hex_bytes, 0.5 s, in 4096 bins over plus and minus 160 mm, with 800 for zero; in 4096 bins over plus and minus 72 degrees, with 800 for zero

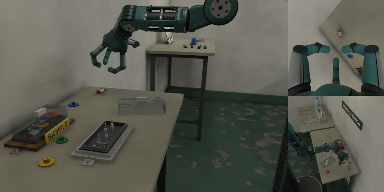R -149 208 947, -45 87 21, 7 27 -96, 34, tips 0 -26 136, 22 13 136, -22 13 136. Base. Camera 315, 0 32 95, 100 -1 0

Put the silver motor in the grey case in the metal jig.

7DC7D692466C923422C51800800800800800800800800800800800800
